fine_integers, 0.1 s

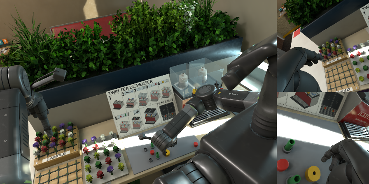R 378 29 852, 1 -2 -100, 62 -78 2, 31, tips 15 15 124, 15 79 126, 6 44 74, -10 40 66, -21 39 59. L 378 464 1313, 0 0 -100, -100 0 0, 96, tips 15 12 123, 21 -106 124, 4 -106 125, -13 -107 122, -28 -104 102. Base. Camera -143 393 1670, 74 -36 -56, -51 -85 -13
37779,2885,85188,29493,10250,56,3088,1494,1524,12419,1538,7871,12573,636,4353,7408,-975,4025,6583,-2102,3861,5929,37756,46422,131298,22199,-22201,17,9600,1502,1196,12309,2110,-10564,12424,398,-10618,12530,-1255,-10691,12154,-2814,-10436,10223,0,0,0

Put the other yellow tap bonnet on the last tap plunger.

37807,2854,84816,29512,10187,52,3104,1502,1531,12459,1542,7877,12571,620,4386,7382,-981,4022,6590,-2074,3866,5937,37774,46409,131297,22209,-22209,19,9600,1502,1196,12309,2110,-10564,12424,398,-10617,12530,-1255,-10692,12153,-2814,-10436,10223,-10,-4,0
